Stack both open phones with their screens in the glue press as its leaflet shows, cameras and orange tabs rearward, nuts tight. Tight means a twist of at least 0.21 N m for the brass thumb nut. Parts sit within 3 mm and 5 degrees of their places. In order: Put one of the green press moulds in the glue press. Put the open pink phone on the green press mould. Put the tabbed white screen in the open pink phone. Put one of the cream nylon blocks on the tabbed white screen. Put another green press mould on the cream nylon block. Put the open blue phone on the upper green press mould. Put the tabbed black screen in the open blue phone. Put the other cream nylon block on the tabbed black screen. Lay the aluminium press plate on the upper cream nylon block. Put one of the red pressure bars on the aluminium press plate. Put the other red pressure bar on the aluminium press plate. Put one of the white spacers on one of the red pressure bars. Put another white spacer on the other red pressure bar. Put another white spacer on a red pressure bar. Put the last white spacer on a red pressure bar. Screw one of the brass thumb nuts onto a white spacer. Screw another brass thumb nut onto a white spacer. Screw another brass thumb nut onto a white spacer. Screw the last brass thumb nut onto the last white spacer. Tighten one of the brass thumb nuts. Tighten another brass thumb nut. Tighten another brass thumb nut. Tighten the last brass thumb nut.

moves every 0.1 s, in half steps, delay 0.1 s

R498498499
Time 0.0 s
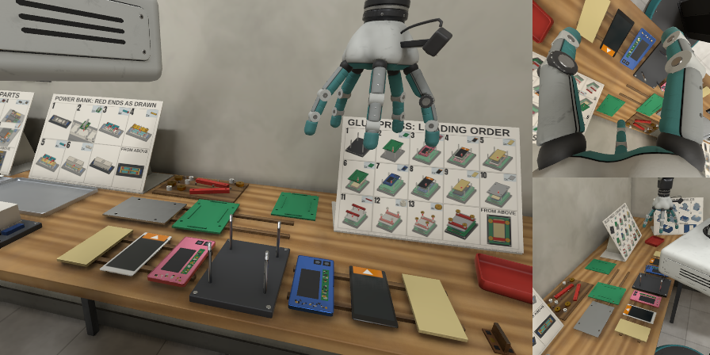C519 R540519371500600500416500554158t500410647i585472647m553573647r447573647l415472647e478380342

B498499505
B494497518
R498498496 B489493534
B484490548
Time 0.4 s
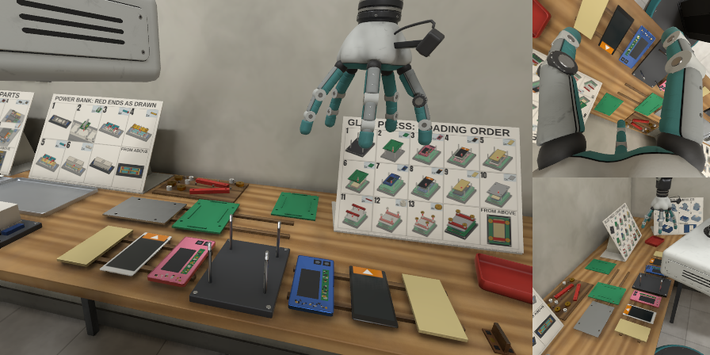C519 R537519374500600500414500551158t500410647i585472647m553573647r447573647l415472647e477380342

B480488558
B478487564
B478487564
B480488560
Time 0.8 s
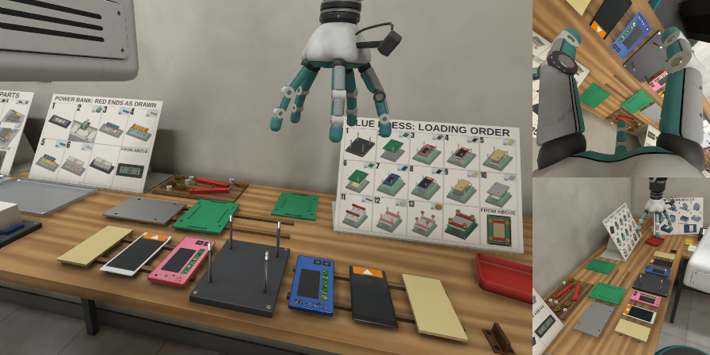C519 R524518381500600500406500534158t500410647i585472647m553573647r447573647l415472647e471380340

B484490551
B488492538
B493496521
hold
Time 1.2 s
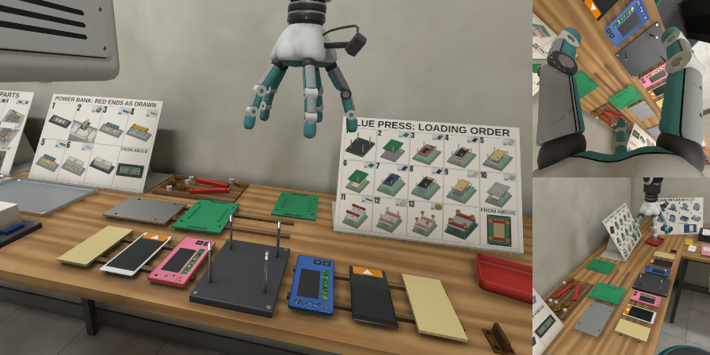C519 R513518386500600500402500521158t500410647i585472647m553573647r447573647l415472647e466380338

hold
hold
hold
hold
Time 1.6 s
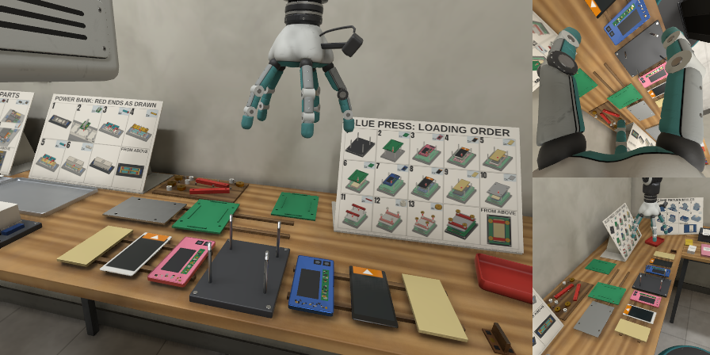C519 R513519387500600500402500521158t500410647i585472647m553573647r447573647l415472647e466380338

hold
Ri504499498l496499498
Ri512496494l488496494
Ri513496493l487496493
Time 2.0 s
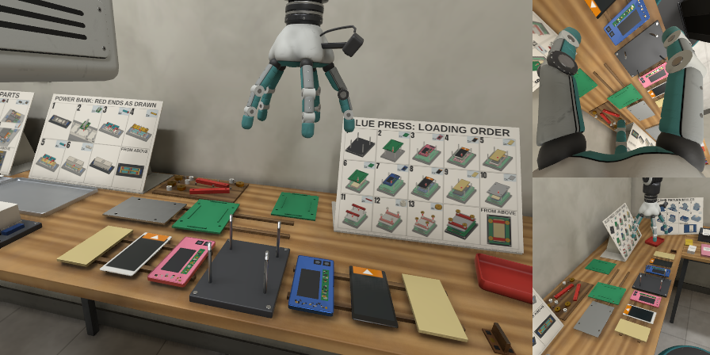C519 R513519386500600500402500521158t500410647i587472646m553573647r447573647l413472646e466380338

Ri517495490l483494490
Ri513496491l487496491
Ri512496491l488496491
Ri509497492l491497493
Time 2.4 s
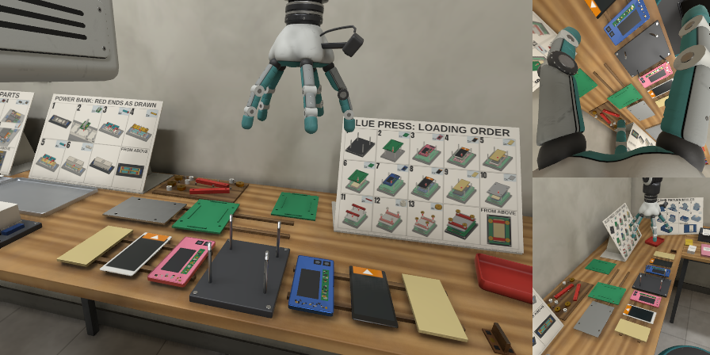C519 R513519386500600500402500521158t500410647i605466635m553573647r447573647l395466635e466380338

Ri506498495
hold
R490502506
R479508516t500501500m499499500r501499500
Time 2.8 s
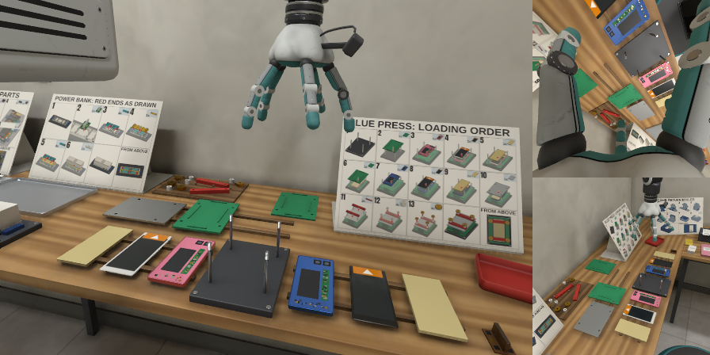C519 R513519387500600500402500521158t500410647i613463629m553573647r447573647l388464630e466380338

R467512528t500505500m497496500r503496500
R458516535500498500500t500508500m495494500r505494500
R448520543t500510500m494492500r506492500
R444522550t500510500m494492500r506492500
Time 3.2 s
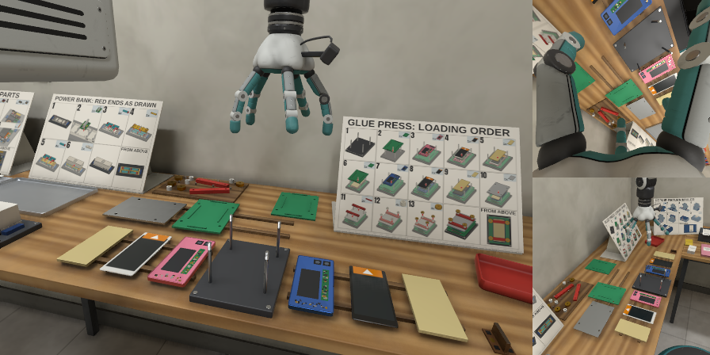C519 R505522394500600499402500520150t500417647i613463629m549567647r451567647l388464630e464381342

R440524552503498501500t500508500m494491500r506491500
R439526551t500506500m494491500r506491500
R441526550t500505500m494491500r506491500
R444524550t500506500m494491500r506491500
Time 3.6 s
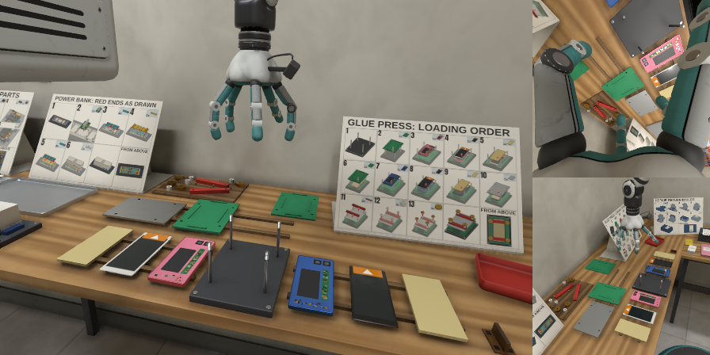C519 R492528406500600500402500519126t500427647i613463629m541557647r459557647l388464630e461384350

R444524548500498500500t500507500m494491500r506491500
R446524547t500508500m498497500r502497500
R449526545501498502500t500508500m497497500r503497500
R451526544t500508500m498498500r502498500
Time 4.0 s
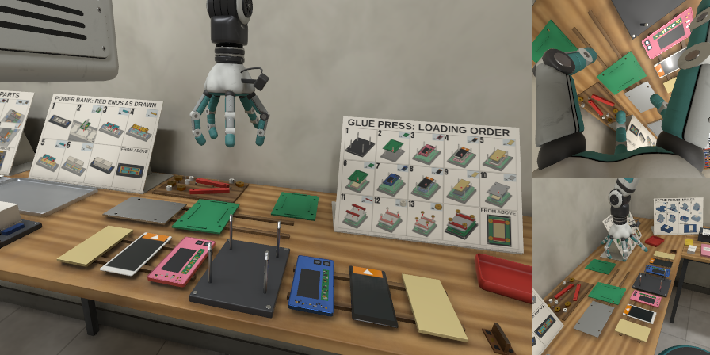C519 R479534417501600499402501518107t500436647i613463629m536549647r464549647l388464630e457389359

R452526541t500503500i499500501m495494499r505494499l500500499
R455526539t500496500i500499500m500499500r500499500l499500499
R461528536t500499500i500499500m500499500r500499500
R467528530t500503499i500500499m501501500r499501500
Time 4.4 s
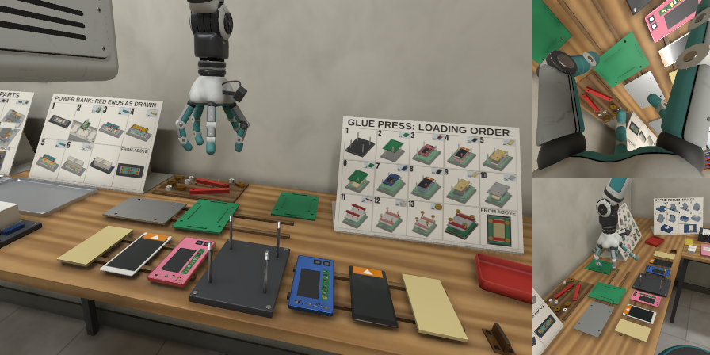C519 R469540427500600499402500518100t500438647i613463629m533545647r467545647l390464632e453395367

R477526520t500513499i499501501m494492499r506492499l499500499
R485522511t500500499i500501500m500501500r500501500l498499497
R493512504t500499500m501502500r499502500
hold
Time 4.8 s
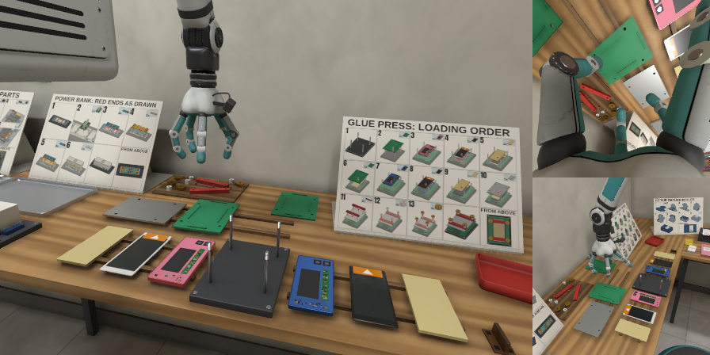C519 R464546431500600500402500518092t500444646i612464630m531543647r469543647l391465633e451400372

hold
hold
R502498496500498500500l496499496
hold
R502502499
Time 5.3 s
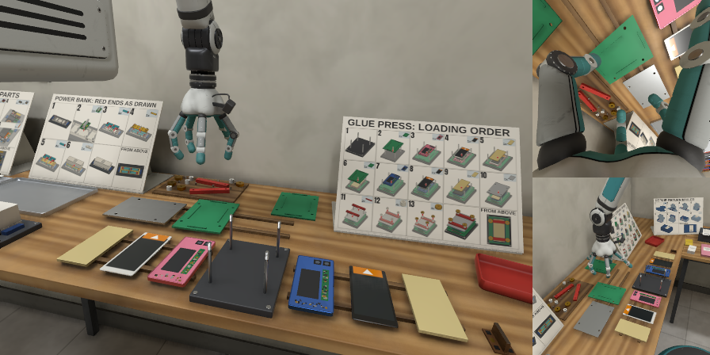C519 R464546431500600500401500517098t500443646i612464630m533546647r467546647l391465633e451401373

R502510499e501514502
R501524497e500526500
R501536497e500538500
R501546497e500546504
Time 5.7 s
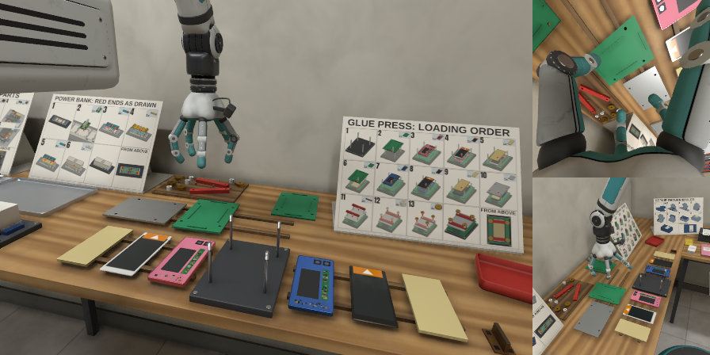C519 R464549431500600500401500517098t500442646i612464630m533546647r467546647l391465633e451404373

R501548497e501548506
R501542497e501542502
R501538497e500540500
R501536497e500540500
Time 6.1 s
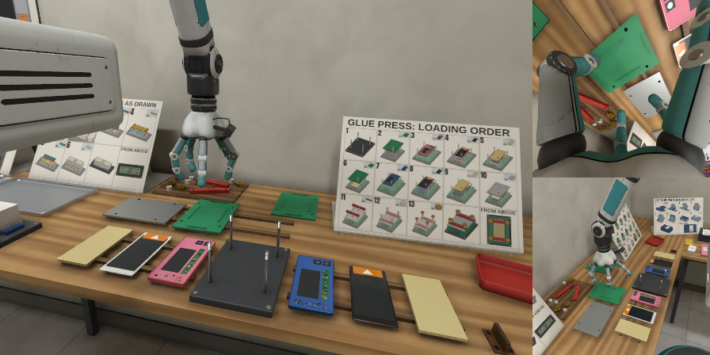C519 R464560431500600500401500517098t500442646i612464630m533546647r467546647l391465633e451414374

R502536499e500540500
R502538499e500542500
R501540497e500542500
R501538497e500542500
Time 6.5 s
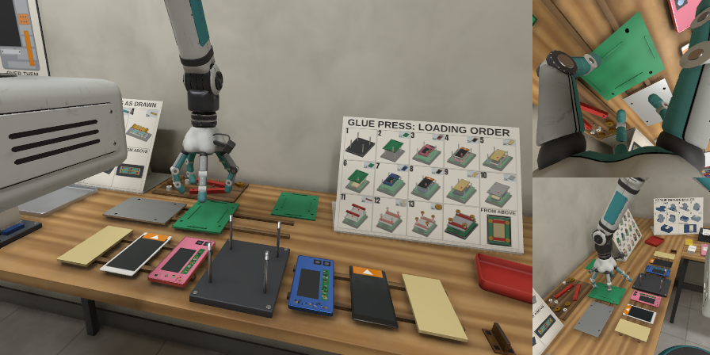C519 R464569431500600500401500517098t500442646i612464630m533546647r467546647l391465633e451423374

R501538497e500542500
R501534497e499538498
R502522499e499530494
hold
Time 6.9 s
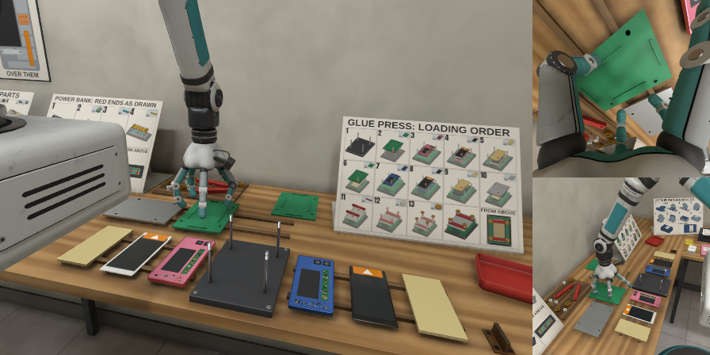C519 R464578431500600500401500517098t500442646i612464630m533546647r467546647l391465633e451432373

hold
hold
R501502497
hold
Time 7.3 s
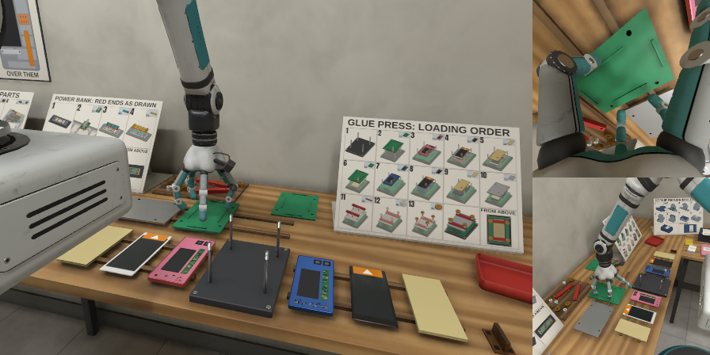C519 R464578431500600500401500517098t500442646i612464630m533546647r467546647l391465633e451433372

R501502497
R502510499500502500500
R501520502
R501522502
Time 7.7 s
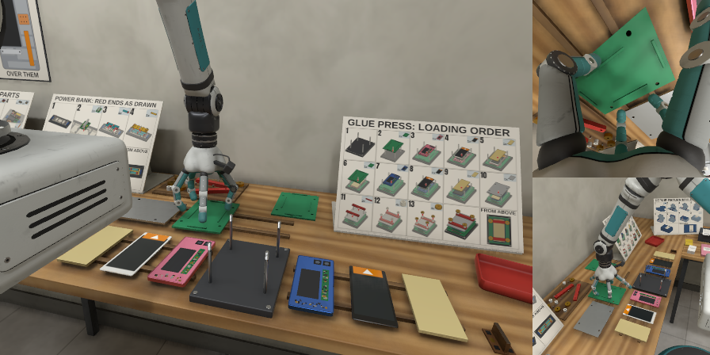C519 R464580431500600500402500518098t500442646i612464630m533546647r467546647l391465633e451434373

R502518499
R502508499
hold
hold
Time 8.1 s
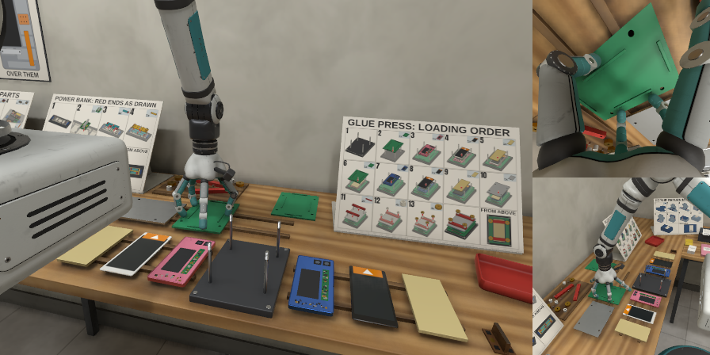C519 R464584432500600500402500518098t500442646i612464629m533546647r467546646l391465633e451437375

Rt500504500m498497500r502497500
Rt500507500m496494500r504494500
Rt500510500m494492500r506491500
Rt500511500m493491500r507490500
Rt500504500m495494500r504494500
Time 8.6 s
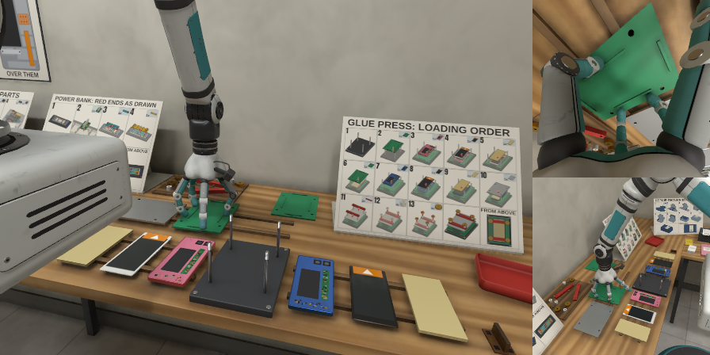C519 R464584432500600500402500518087t500449646i612464629m530542647r470542646l391465633e451437375

Rt500505499i499500501m498497499l497499497
Rt500508499i495501504m497495499r503495499l499500499
Rt500509499i494502505m497494499r504494499l501500501
Rt500507499i494502505m496494499l502501502
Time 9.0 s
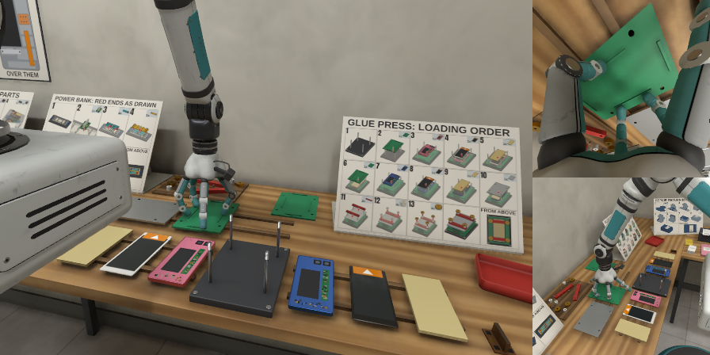C519 R464583432500600500402500518076t500455646i611464631m527538646r473538647l392465634e451437375

Rt500507498i494502505m496493498r504493498l502501502
R501504497t500508498i494502505m495492498r505493498l503501502
R501508497t500509498i494502504r505492498l504501503
R501510497i494502504m495491498r505491498l503501502
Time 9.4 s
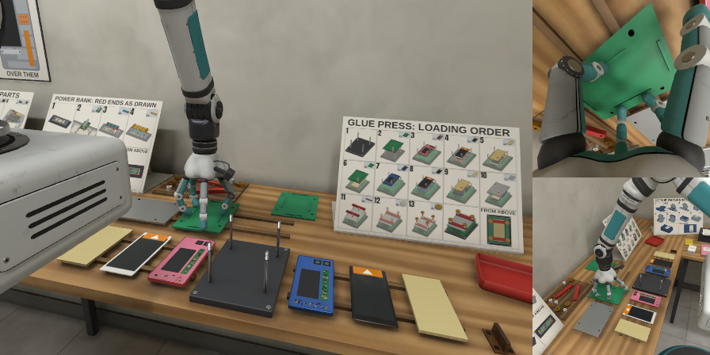C519 R464583432500600500402500518074t500456646i604466637m526537646r474537646l395466636e451437375

Rt500510497i493502504l505502504
R501508497501500502500i493502504
R502504496i493502504l504501503
R502498496i494502503l501500500
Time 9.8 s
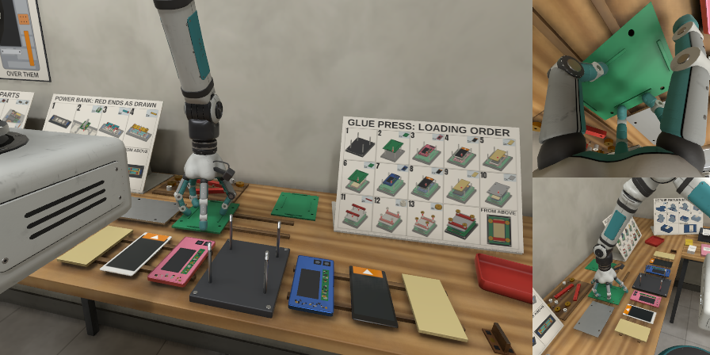C519 R464583432500600500402500518074t500456646i596469642m526537646r475537646l400468640e451437375

R501494497
R501486497
R502476499
R502478499
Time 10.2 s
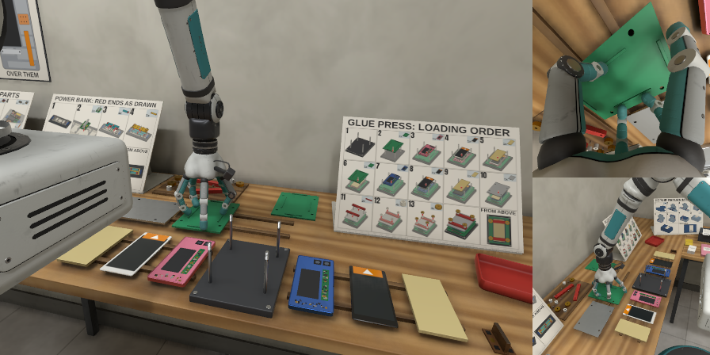C519 R464582432500600500402500518073t500456646i590471644m524537646r476537646l405469643e451436375

R501490497
R501496497
hold
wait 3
R501496497
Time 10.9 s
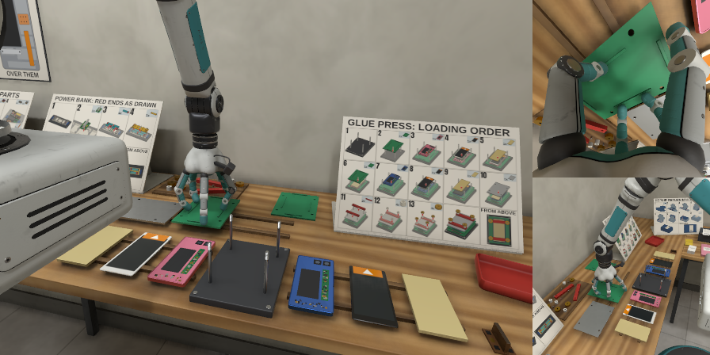C519 R464580432500600500402500518073t500456646i590471644m524537646r476537646l405469643e451434373

hold
R501496497
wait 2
R502472496
R504444491
R510422473500502500500
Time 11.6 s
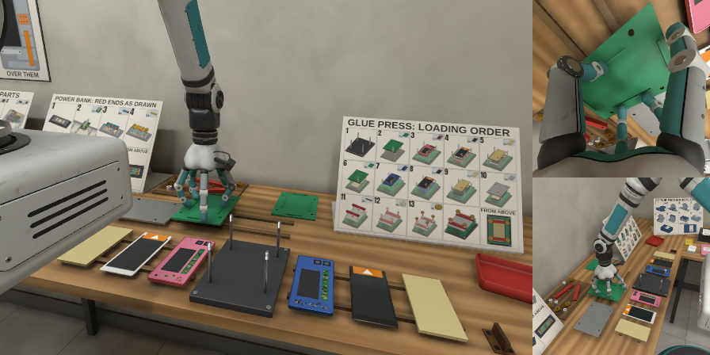C519 R464576431500600500402500518073t500455646i590471644m524537646r476537646l405469643e451433372

R518414455
R528432431500502500500
R536458409
R542480396
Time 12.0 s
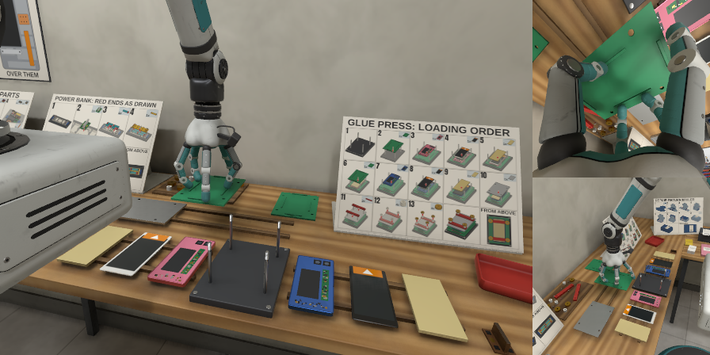C519 R469560419500600501402500519073t500455646i590471644m524537646r476537646l405469643e450420359

R544494395500502500500
R543500393
R543498393499502498500
R540498397
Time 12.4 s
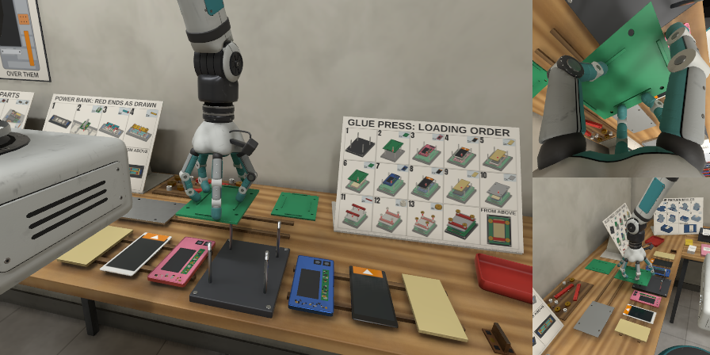C519 R478559396500600501402499520073t500455646i590471644m524537646r476537646l405469643e453412346

R537498403
R530498423
R521498447
R510500473497502499500
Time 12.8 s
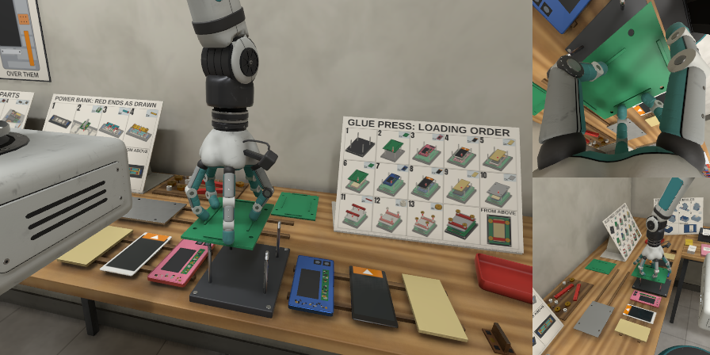C519 R486559377500600501402500521072t500455646i590471644m524537646r476537646l405469643e456409335

R504498491
hold
hold
R511502499
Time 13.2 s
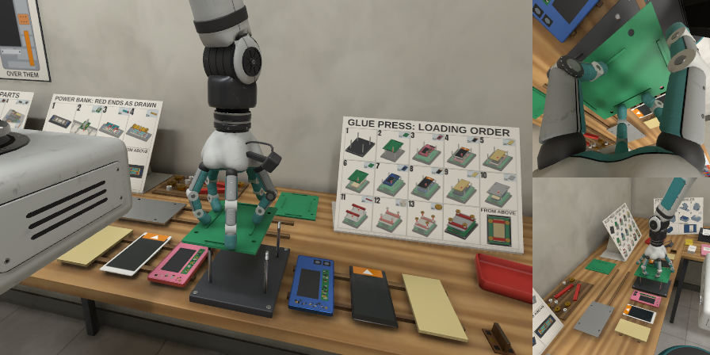C519 R487559375500600500402500522072t500455646i590471644m524537646r476537646l405469643e456408334

R520504498500498500500
R521504497
R519502496
R511502496
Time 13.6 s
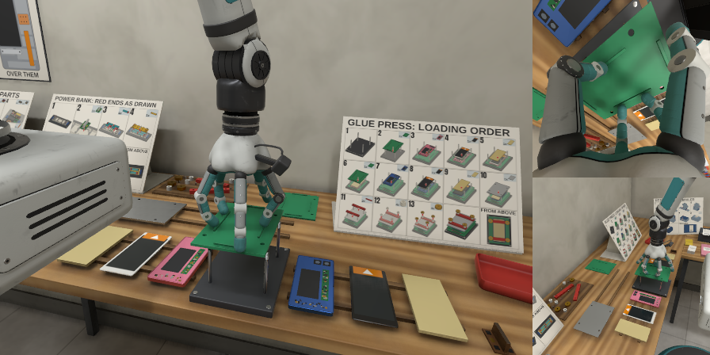C519 R490560375500600500402500521072t500455646i590471644m524537646r476537646l405469643e458409335

R508500498
R503502498
R502504499
R499504498
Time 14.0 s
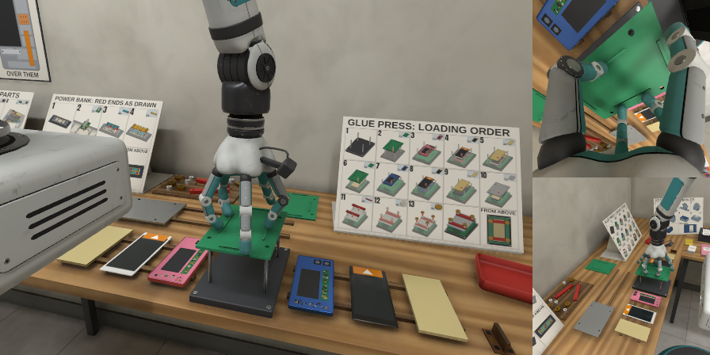C519 R492561374500600500402500521072t500455646i590471644m524537646r476537646l405469643e460410336

R499504498
R499508498
R500510500
R501510497
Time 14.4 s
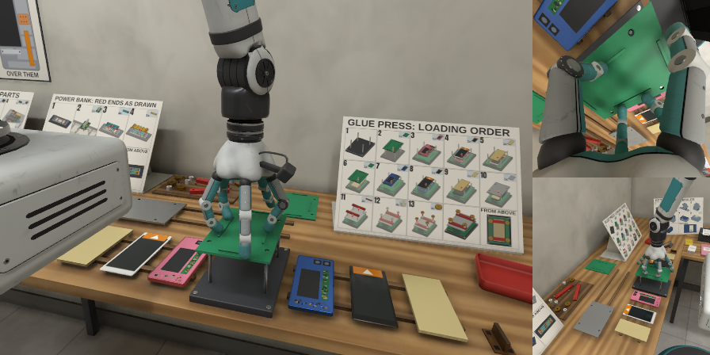C519 R492563375500600500402500521072t500455646i590471644m524537646r476537646l405469643e461411337

R501510497
R499510498
R499508498
R499504498
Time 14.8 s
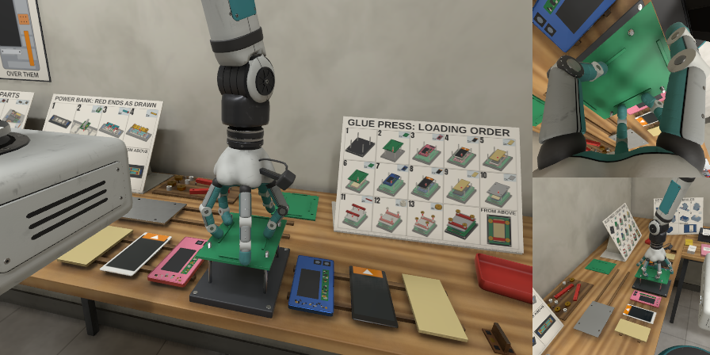C519 R492566375500600500402500521072t500455646i590471644m524537646r476537646l405469643e462412339

hold
hold
R501514497
R501532497
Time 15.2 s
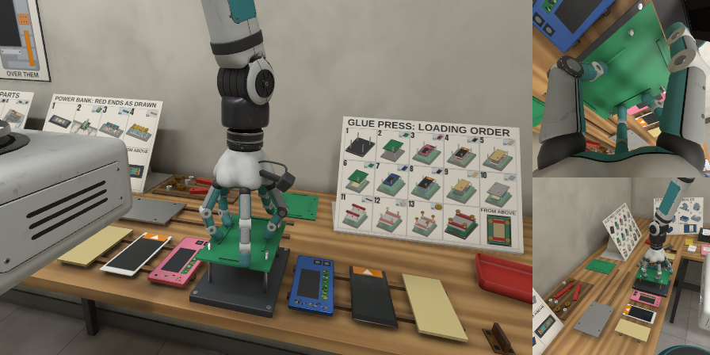C519 R492567375500600500402500521072t500455646i590471644m524537646r476537646l405469643e463412340

R500542500
R500542500
R499540498
R501536497
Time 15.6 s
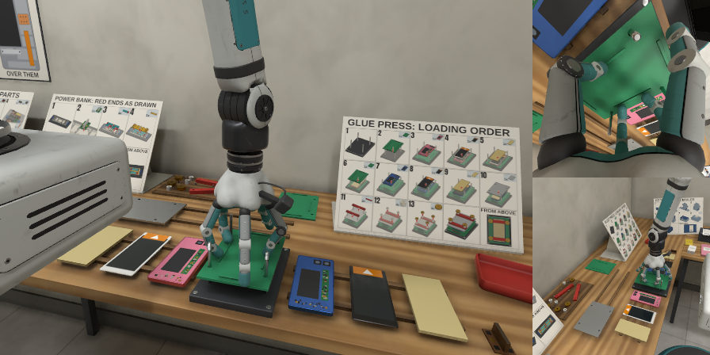C519 R492576375500600500402500521072t500455646i590471644m524537646r476537646l405469643e468418346

R501526497
R499516498l493498495
R499508498t500506499i505498497m499495499r501495499
Rt500499500i515495491m503501500r497501500l487496491
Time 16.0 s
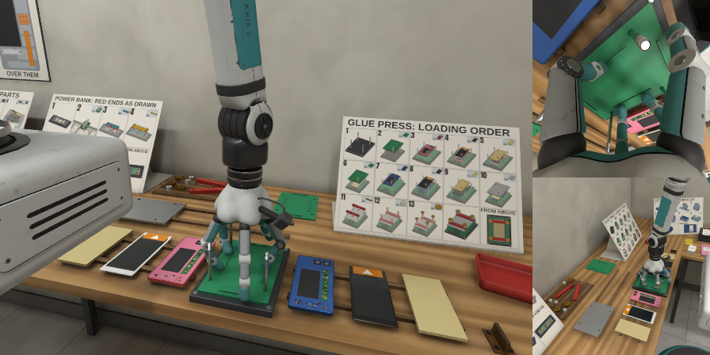C519 R492582375500600500402500521072t500455646i590471644m524537646r476537646l405469643e472422350

Rt500494500i517495489m506505500r494505500l482494486
Rt500493500i513496491r493506500
Rt500492501i510497492m505505500l491497492
Rt500494501m502502500r498502500
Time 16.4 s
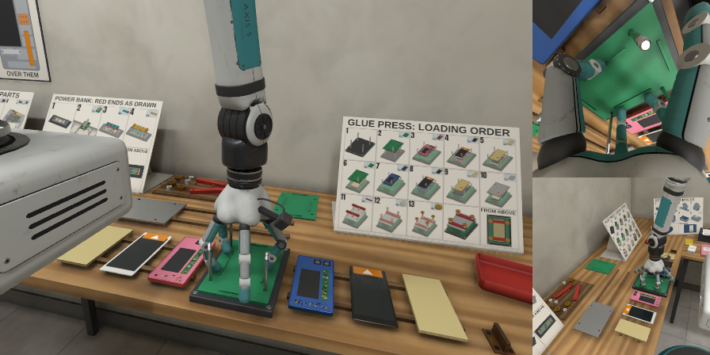C519 R492582375500600500402500521084t500450646i607465634m529541646r471541646l390464632e472422350

Ri505498496l497499497
Rt500500501
Rt500502500
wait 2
R488482500
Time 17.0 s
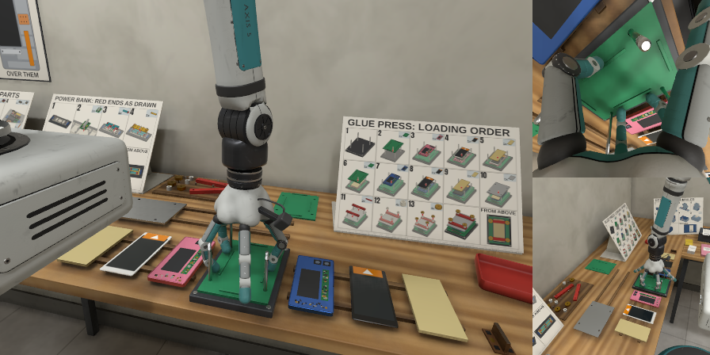C519 R492582375500600500402500521088t500448647i613463629m530542646r470542646l389464631e472422350

R472468504
R440472511
R411484518
R399494520
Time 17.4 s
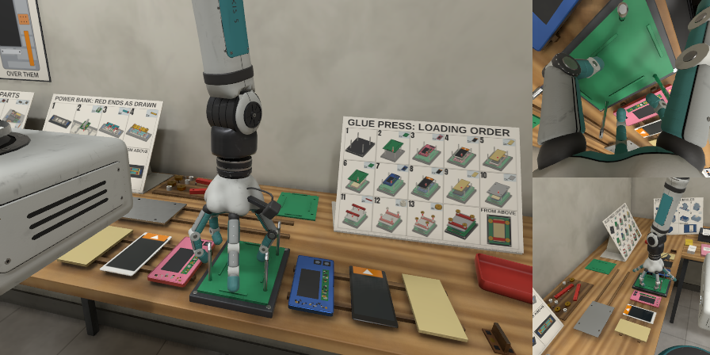C519 R485577376500600500402500521088t500448647i613463629m530542646r469542646l389464631e466418349

R405502519
R427508514
R452510509
R477506504
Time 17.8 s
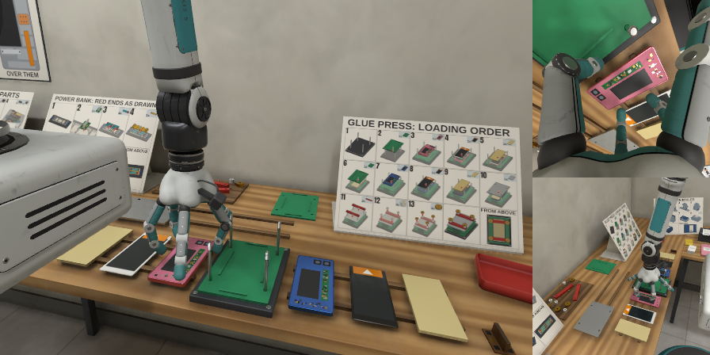C519 R465578380501600500402501521088t500448647i613463629m530542646r469542646l389464631e454417354

R495502498
R501500497
hold
R499500498
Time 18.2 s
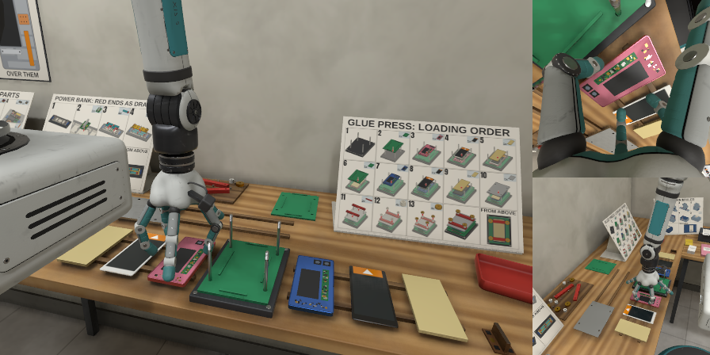C519 R462579381500600500402500521088t500448647i613463629m530542646r469542646l389464631e453418355

R499510498
R500520500
R500522500
R499518498
